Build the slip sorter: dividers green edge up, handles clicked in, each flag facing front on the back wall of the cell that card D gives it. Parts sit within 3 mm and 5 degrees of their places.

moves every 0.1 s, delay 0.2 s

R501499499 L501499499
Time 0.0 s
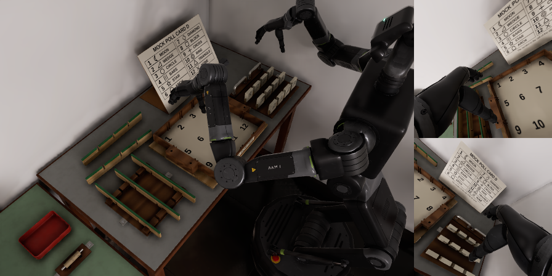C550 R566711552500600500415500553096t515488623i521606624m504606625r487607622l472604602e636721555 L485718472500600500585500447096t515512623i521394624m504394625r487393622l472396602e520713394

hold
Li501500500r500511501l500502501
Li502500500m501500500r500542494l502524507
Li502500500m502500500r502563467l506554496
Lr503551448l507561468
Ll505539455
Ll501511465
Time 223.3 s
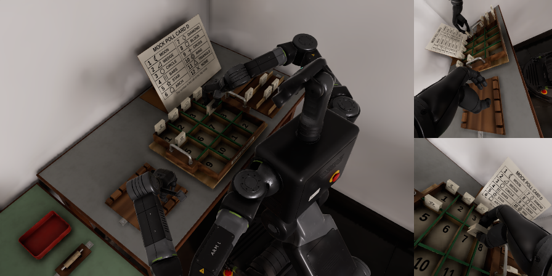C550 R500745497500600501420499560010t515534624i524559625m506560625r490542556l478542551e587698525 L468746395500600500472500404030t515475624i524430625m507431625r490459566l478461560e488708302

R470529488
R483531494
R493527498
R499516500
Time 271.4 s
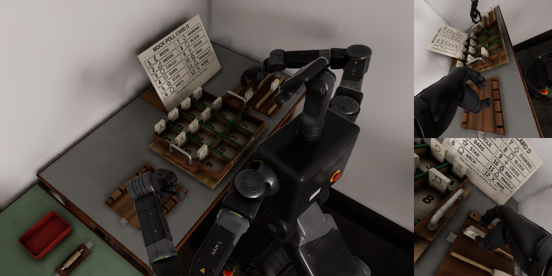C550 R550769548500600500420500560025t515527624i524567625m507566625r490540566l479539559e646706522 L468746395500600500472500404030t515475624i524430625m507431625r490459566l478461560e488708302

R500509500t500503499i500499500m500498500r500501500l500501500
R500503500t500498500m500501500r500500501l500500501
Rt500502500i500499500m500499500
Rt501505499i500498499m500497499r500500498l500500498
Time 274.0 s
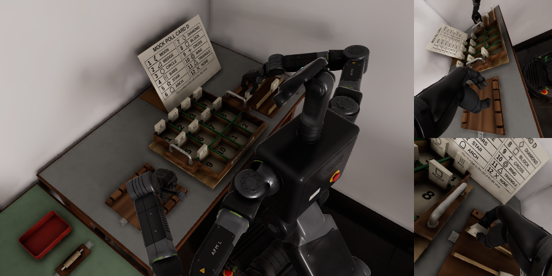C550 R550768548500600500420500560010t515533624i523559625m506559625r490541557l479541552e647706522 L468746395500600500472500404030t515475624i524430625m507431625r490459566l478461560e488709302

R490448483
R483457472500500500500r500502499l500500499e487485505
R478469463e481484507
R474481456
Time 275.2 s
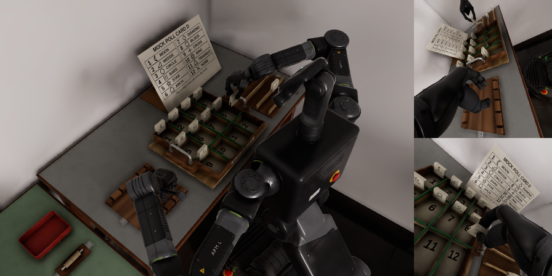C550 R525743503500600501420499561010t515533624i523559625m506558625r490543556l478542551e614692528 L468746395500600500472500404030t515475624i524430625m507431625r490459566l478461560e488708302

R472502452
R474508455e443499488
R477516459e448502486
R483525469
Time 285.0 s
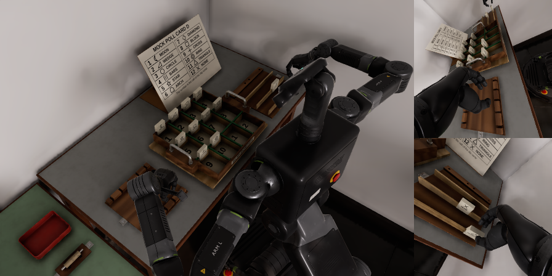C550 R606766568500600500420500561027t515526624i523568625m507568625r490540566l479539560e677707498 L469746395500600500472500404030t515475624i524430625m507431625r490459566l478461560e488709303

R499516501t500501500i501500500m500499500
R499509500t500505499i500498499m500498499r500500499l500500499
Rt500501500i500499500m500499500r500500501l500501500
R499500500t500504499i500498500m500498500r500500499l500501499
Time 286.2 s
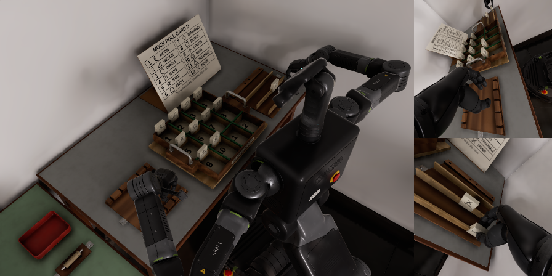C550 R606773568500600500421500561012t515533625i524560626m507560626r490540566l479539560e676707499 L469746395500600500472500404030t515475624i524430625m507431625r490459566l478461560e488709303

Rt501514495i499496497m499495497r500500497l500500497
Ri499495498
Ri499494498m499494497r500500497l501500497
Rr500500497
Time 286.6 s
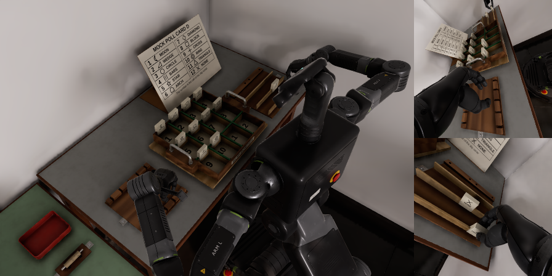C550 R606773568500600500421500561010t515535624i524560625m506560625r490540564l479539557e676707499 L469746395500600500472500404030t515475624i524430625m507431625r490459566l478461560e488709303

Rl501501498
Rr500500497l500500498
hold
Rr500501497l500500498
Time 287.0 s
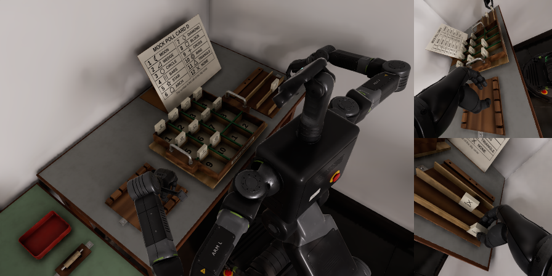C550 R606773568500600500421500561010t515535624i524560625m506560625r490540560l479539554e676707499 L469746395500600500472500404030t515475624i524430625m507431625r490459566l478461560e488709303

R499493501
R499482501
R497467499r499501498l500501499
R495454497
R488448492
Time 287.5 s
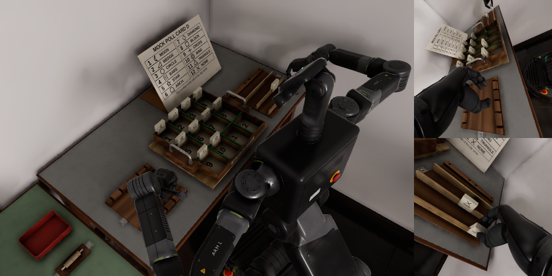C550 R606767568500600500421500561010t515535624i524560625m506560625r490541557l479540552e677706498 L469746395500600500472500404030t515475624i524430625m507431625r490459566l478461560e488709303

R479451485500500500500i499493498r500502499l500501499
R468460477
R460473471
R455486467
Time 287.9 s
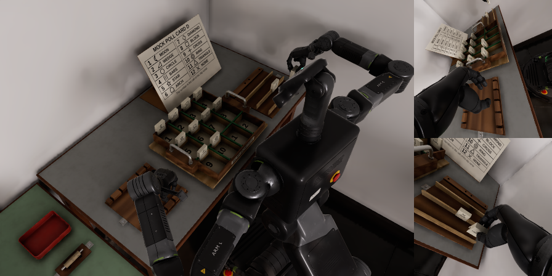C550 R599748563500600501421499561010t515535624i524560625m506560625r490543556l478541551e677706498 L469746395500600500472500404030t515475624i524430625m507431625r490459566l478461560e488709303

R452495465
R452499465
R452500465e481494520
R452500465500500501500e477491522 Le501497499
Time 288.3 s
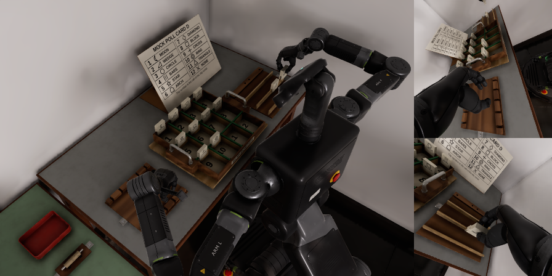C550 R581745549500600501421500561010t515535624i524560625m506560625r490543556l478541551e672705504 L468746395500600500472500404030t515475624i524430625m507431625r490459566l478461560e488709303

R453500465
R453500464
R453500463e462488528
R454499463e457483527
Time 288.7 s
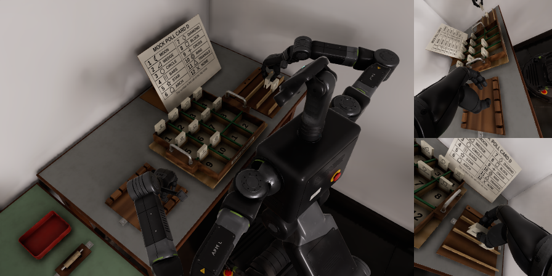C550 R565745536499600501421499561010t515534624i524560625m506560625r490543556l478541551e661702513 L468746395500600500472500404030t515475624i524430625m507431625r490459566l478461560e488708302

R455498463500499501500 Le501500499
R456500461
R458499460
R460501458
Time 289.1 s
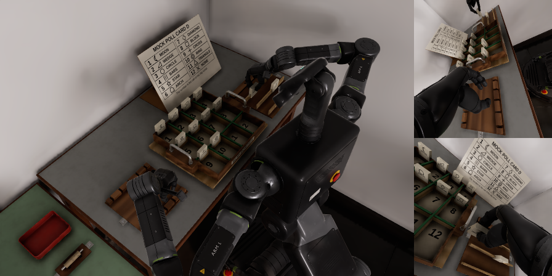C550 R544744519499600501420498560010t515534624i524560625m506560625r490543556l478541551e642696523 L468746395500600500472500404030t515475624i524430625m507431625r490459566l478461560e488708302

R461500456
R464505457
R468512460e440499503
R475522467e449505500
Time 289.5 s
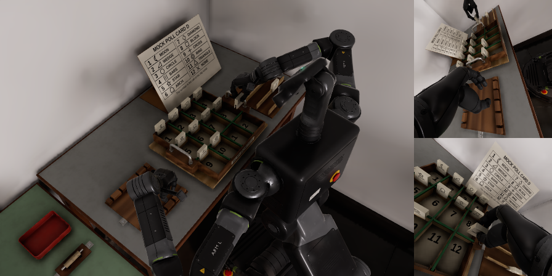C550 R529745501499600501420498560010t515534624i524560625m506560625r490543556l478541551e617693528 L468746395500600500472500404030t515475624i524430625m507431625r490459566l478461560e488708302

R483530477e462512499
R491531488
R497525496
R500516500
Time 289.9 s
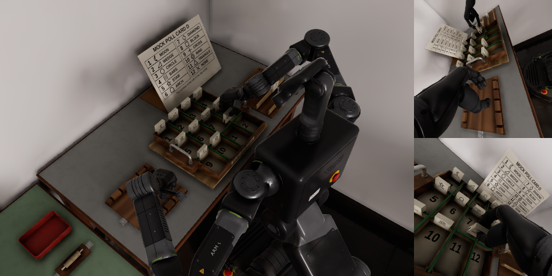C550 R521756491499600501420499560010t515534624i524560625m506560625r490543556l478541551e601697528 L468746395500600500472500404030t515475624i524430625m507431625r490459566l478461560e488708302

hold
hold
hold
hold
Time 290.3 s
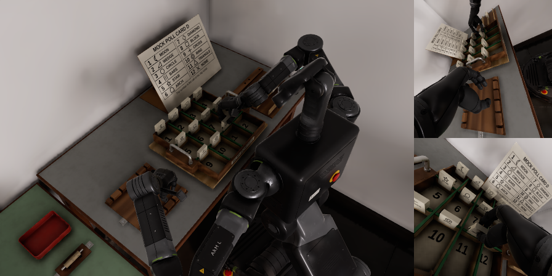C550 R521760491498600501420498560010t515534624i524560625m506560625r490543556l478541551e600700528 L468746395500600500472500404030t515475624i524430625m507431625r490459566l478461560e488708302

hold
R502499501
R503499501
hold
R501500501
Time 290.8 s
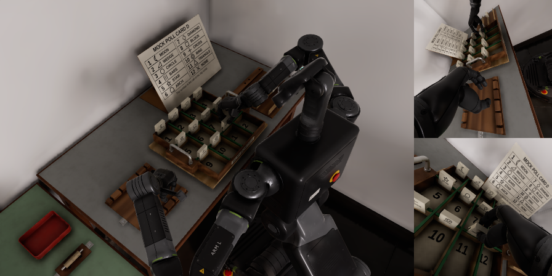C550 R521760491498600501420498560010t515534624i524560625m506560625r490543556l478541551e601699528 L468746395500600500472500404030t515475624i524430625m507431625r490459566l478461560e488708302

hold
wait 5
R501499501501500500500
R502501501
R502503500
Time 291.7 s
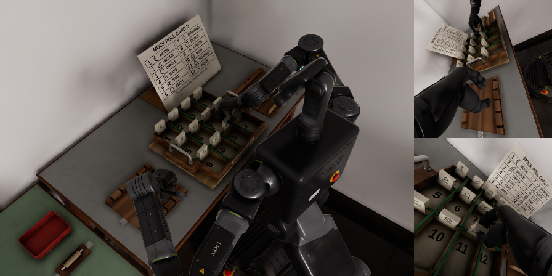C550 R521760491498600501420498560010t515534624i524560625m506560625r490543556l478541551e601700528 L468746395500600500472500404030t515475624i524430625m507431625r490459566l478461560e488708302

R501505500
R500505501
R500505501
R501504501
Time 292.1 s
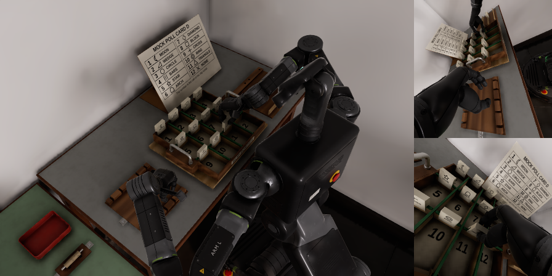C550 R522762491499600501420498560010t515534624i524560625m506560625r490543556l478541551e601701528 L468746395500600500472500404030t515475624i524430625m507431625r490459566l478461560e488708302

R501504500
R501505501
R500506501
R500505501
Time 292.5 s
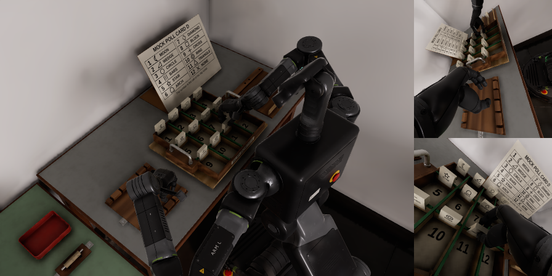C550 R522764491499600502420498560010t515534624i524560625m506560625r490543556l478541551e600702528 L468746395500600500472500404030t515475624i524430625m507431625r490459566l478461560e488708302

R500505500
R501505501
R501504501
hold
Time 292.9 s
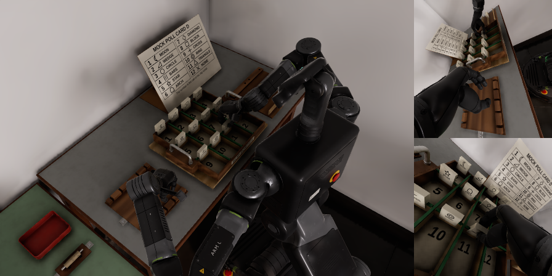C550 R522766491499600502420498560010t515534624i524560625m506560625r490543556l478541551e600704528 L468746395500600500472500404030t515475624i524430625m507431625r490459566l478461560e488708302

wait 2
Rt501506499i499496499m500497499
Rt501500500i500499500m500499500
Rt500499500i500501500m500501500
Rt500499500i500502500m500502500
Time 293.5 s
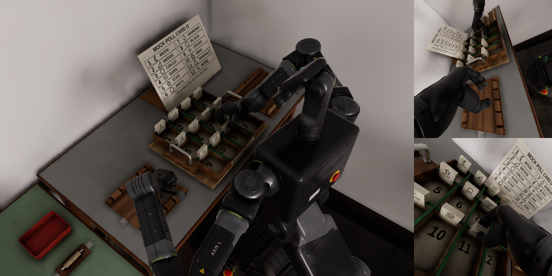C550 R522767491499600502420498560011t515534624i524560625m506560625r490543556l478541551e600704528 L468746395500600500472500404030t515475624i524430625m507431625r490459566l478461560e488708302

Rt500499500i500503500m500503500
Rt500498500i500503500m500503500
Rt500497500i500503500
Rm500502500r500498503l500500502
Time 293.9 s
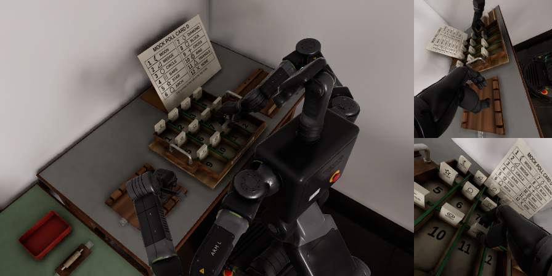C550 R522767491499600501420498560016t515532625i524563625m506563625r490543556l478541551e600704528 L468746395500600500472500404030t515475624i524430625m507431625r490459566l478461560e488708302

Rt500498500r500497504l500499503
Rr500498507l501498506
R500494501t500496500i500503500m500503500r500500504
R501482501r500500503l500500503e499486498
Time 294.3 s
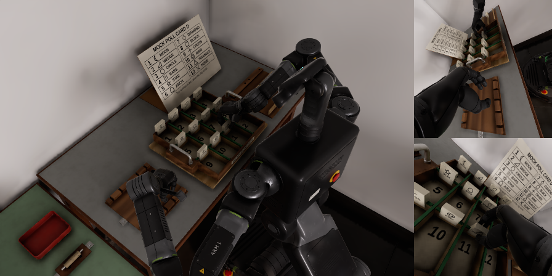C550 R522767491499600501420498560021t515529624i524565625m506565625r490540560l478540554e600704528 L468746395500600500472500404030t515475624i524430625m507431625r490459566l478461560e488708302

R507471508i500503500m500503500r500500502l500500502
R517464519r500499503
R527469532r500500502
R534479541499500499500r500500502l500500501
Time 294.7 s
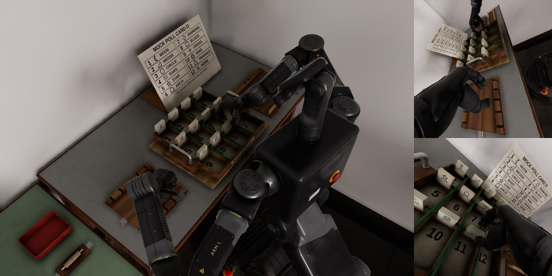C550 R525755495498600502420498560027t515526624i524568625m506568625r490540565l478539558e606698529 L468746395500600500472500404030t515475624i524430625m507431625r490459566l478461560e488708302

R539490546e567499493
R540497547e566503488
R540499546e563507484
R539500546e557508480 Le500499501
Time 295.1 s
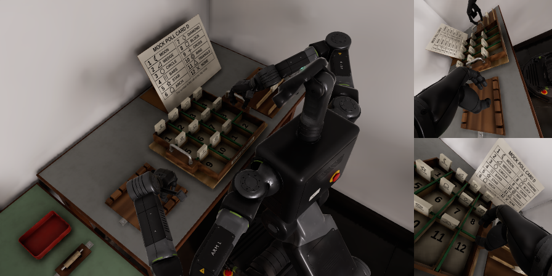C550 R540752513499600501420499560028t515526624i524568625m506568625r490540566l478540559e632697526 L468746395500600500472500404030t515475624i524430625m507431625r490459566l478461560e488708302

R539500547e553509478
R539499548
R540501547
R540501548
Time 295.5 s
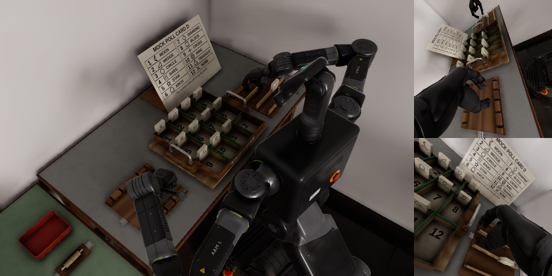C550 R556752531499600501420499560028t515526624i524568625m506568625r490540566l478540559e653700518 L468746395500600500472500404030t515475624i524430625m507431625r490459566l478461560e488707302

R539499548
R538500547
R538504545
R537510544
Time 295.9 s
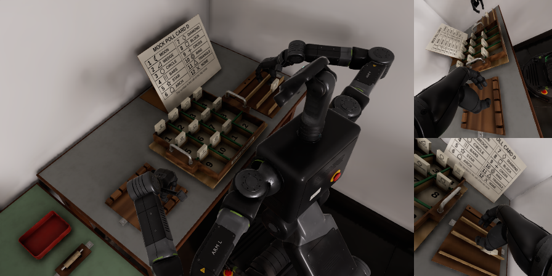C550 R571752550499600500420499560028t515526624i524568625m506568625r490540566l478540559e664702510 L468746395500600500472500404030t515475624i524430625m507431625r490459566l478461560e488707302

R531517538500500499500
R523525529
R514528518
R506525509500500500500
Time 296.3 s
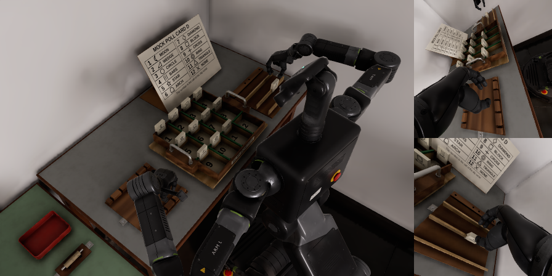C550 R582758563500600500420500560028t515526624i524568625m506568625r490540566l478540559e667704508 L469746395500600500472500404030t515475624i524430625m507431625r490459566l478461560e488707302

R501517503
hold
hold
hold
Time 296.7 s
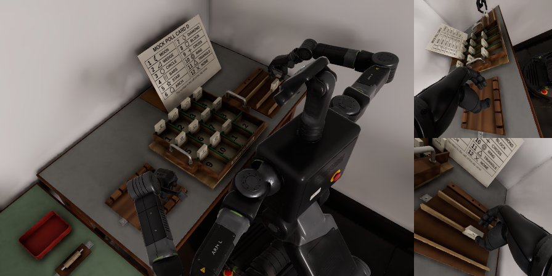C550 R584765565500600500420500560028t515526624i524568625m506568625r490540566l478540559e667704508 L468746395500600500472500404030t515475624i524430625m507431625r490459566l478461560e488707302

hold
hold
R499500500
R498500500
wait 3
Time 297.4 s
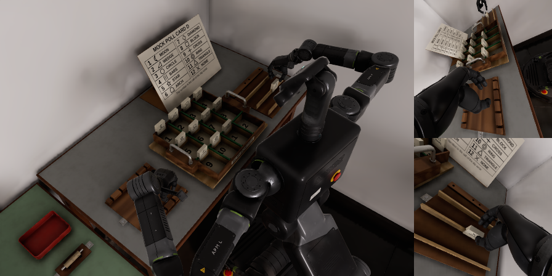C550 R583765565500600500420500560028t515526624i524568625m506568625r490540566l478540559e667704508 L468746395500600500472500404030t515475624i524430625m507431625r490459566l478461560e488707302

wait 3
R498509500t501502500i500499500m500499500
R498517500t501507499i499497499m500497499r500500499
R498520500500501499500t500502500i500499500m500499500r500499500
R499517501t500505499i500497500m500497500r500500499l501500500
R499510500t500498500i500499500m500499500r500500501
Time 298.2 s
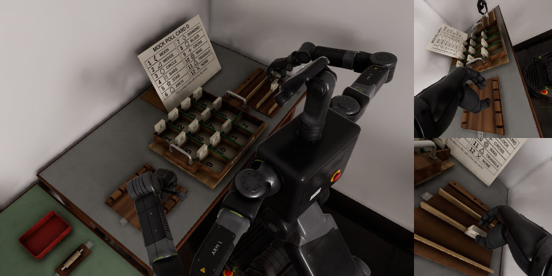C550 R583771565500600500420500561022t515530624i523566625m506567625r490540566l478540559e666705509 L468746395500600500472500404030t515475624i524430625m507431625r490459566l478461560e488707302

R500504500t500502500r500501500
Rt500498500r500500501
Rt500501500i500498500m500498500
Rt500503500i500496500m500496500l500499501
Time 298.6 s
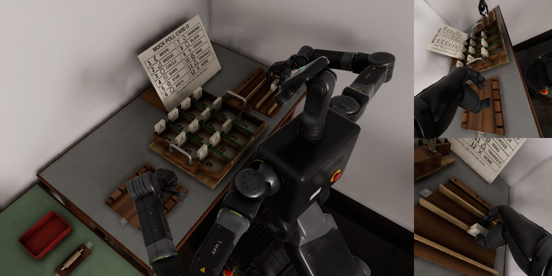C550 R583773565500600500421500561020t515530624i523565625m506565625r490540566l479540559e666705509 L468746395500600500472500404030t515475624i524430625m507431625r490459566l478461560e488707302

hold
Rt500503500i500496500m500496500
Rt500503500i500496500m500496500
Rt500499500i500496500m500496500
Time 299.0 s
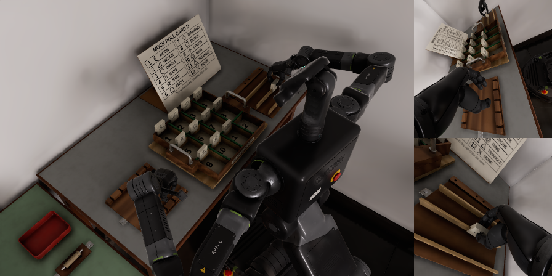C550 R583773565500600500421500561013t515533624i523561625m506561625r490540567l479539560e666705509 L468746395500600500472500404030t515475624i524430625m507431625r490459566l478461560e488707302

Rt500501500i500501500m501500500
Rt500506498i500499499m500499499r500500498l500501498
Rt501512496i499498498m500498498r500500497l501500497
Ri499495499m500496498l501500497
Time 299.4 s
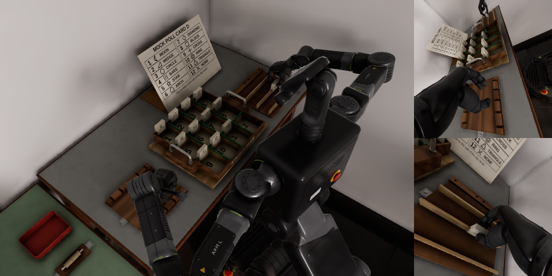C550 R583773565500600500421500561012t515533624i524560625m506560625r490540566l479539559e666705509 L468746395500600500472500404030t515475624i524430625m507431625r490459566l478461560e488707302

Ri499495499m500495498r500500497l501500497
Rt501508498r500500497
Rr500500497l500500498
Rr500500497l500500498
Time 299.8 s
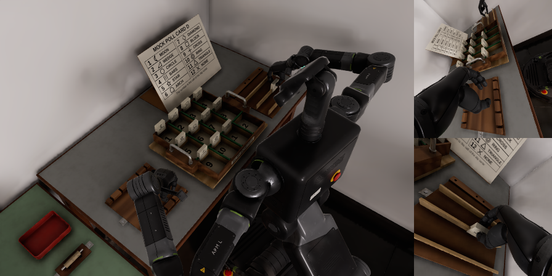C550 R583773565500600500421500561011t515534623i523560625m507560625r490540562l479539556e666705509 L468746395500600500472500404030t515475624i524430625m507431625r490459566l478461560e488707302

hold
Rr500501497l500501498
R499492501
R499480501
R498464500r499501498l500501498
